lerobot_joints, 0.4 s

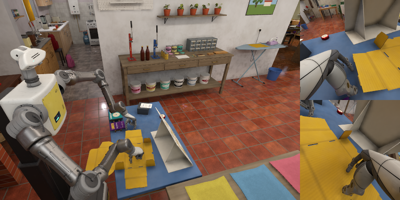R joints 41 37 -76 100 24 -56 60, 570 -72 798, -13 -2 -99, 90 42 -13, 28, tips 12 10 134, 24 64 134, 6 43 69, -11 40 64. L joints 43 64 -95 101 3 -25 124, 548 261 797, -10 -43 -90, -98 -13 17, 31, tips 12 -9 134, 25 -69 136, 6 -43 69, -11 -40 63. Torso joints 832. Base. Camera 570 -867 1821, 11 83 -54, 99 -13 0
{"right_j1.pos": 40.9, "right_j2.pos": 36.7, "right_j3.pos": -76.5, "right_j4.pos": 100.1, "right_j5.pos": 23.7, "right_j6.pos": -56.1, "right_j7.pos": 60.2, "right_grip.pos": 27, "right_thumb_x.pos": 11.9, "right_thumb_y.pos": 9.6, "right_thumb_z.pos": 134.1, "right_index_x.pos": 24.0, "right_index_y.pos": 63.9, "right_index_z.pos": 133.7, "right_middle_x.pos": 5.8, "right_middle_y.pos": 43.2, "right_middle_z.pos": 68.8, "right_ring_x.pos": -11.0, "right_ring_y.pos": 40.3, "right_ring_z.pos": 63.7, "left_j1.pos": 42.9, "left_j2.pos": 63.9, "left_j3.pos": -94.8, "left_j4.pos": 101.0, "left_j5.pos": 3.2, "left_j6.pos": -24.7, "left_j7.pos": 124.0, "left_grip.pos": 30, "left_thumb_x.pos": 11.8, "left_thumb_y.pos": -8.9, "left_thumb_z.pos": 133.9, "left_index_x.pos": 25.2, "left_index_y.pos": -68.8, "left_index_z.pos": 135.9, "left_middle_x.pos": 5.7, "left_middle_y.pos": -43.2, "left_middle_z.pos": 69.1, "left_ring_x.pos": -11.1, "left_ring_y.pos": -40.4, "left_ring_z.pos": 62.9, "t1.pos": 832.4, "forward.pos": 0.0, "left.pos": 0.0, "turn_left.pos": 0.0}

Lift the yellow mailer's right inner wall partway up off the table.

{"right_j1.pos": 40.7, "right_j2.pos": 36.5, "right_j3.pos": -76.8, "right_j4.pos": 99.4, "right_j5.pos": 24.0, "right_j6.pos": -56.0, "right_j7.pos": 60.0, "right_grip.pos": 30, "right_thumb_x.pos": 11.6, "right_thumb_y.pos": 9.6, "right_thumb_z.pos": 134.0, "right_index_x.pos": 24.9, "right_index_y.pos": 70.7, "right_index_z.pos": 136.1, "right_middle_x.pos": 5.8, "right_middle_y.pos": 42.9, "right_middle_z.pos": 69.1, "right_ring_x.pos": -11.0, "right_ring_y.pos": 40.4, "right_ring_z.pos": 63.6, "left_j1.pos": 42.2, "left_j2.pos": 63.8, "left_j3.pos": -93.8, "left_j4.pos": 100.8, "left_j5.pos": 3.0, "left_j6.pos": -23.4, "left_j7.pos": 124.3, "left_grip.pos": 30, "left_thumb_x.pos": 11.6, "left_thumb_y.pos": -9.5, "left_thumb_z.pos": 133.3, "left_index_x.pos": 24.5, "left_index_y.pos": -69.0, "left_index_z.pos": 135.2, "left_middle_x.pos": 5.7, "left_middle_y.pos": -43.4, "left_middle_z.pos": 69.5, "left_ring_x.pos": -11.1, "left_ring_y.pos": -40.5, "left_ring_z.pos": 62.8, "t1.pos": 831.9, "forward.pos": 0.0, "left.pos": 0.1, "turn_left.pos": 0.0}
